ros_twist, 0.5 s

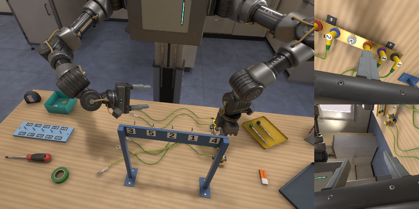R 464 -15 245, -50 84 -23, 36 -5 -93, 70. L 466 315 79, 0 0 -100, 97 23 0, 0. Camera 987 129 736, -70 -13 -70, -19 98 0

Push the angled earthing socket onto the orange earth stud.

right_twist: {linear: {x: 0.000, y: 0.000, z: 0.000}, angular: {x: 0.00, y: 0.00, z: 0.00}}
right_gripper: {position: 0.070}
left_twist: {linear: {x: 0.000, y: 0.001, z: -0.032}, angular: {x: 0.00, y: 0.00, z: 0.00}}
left_gripper: {position: 0.000}
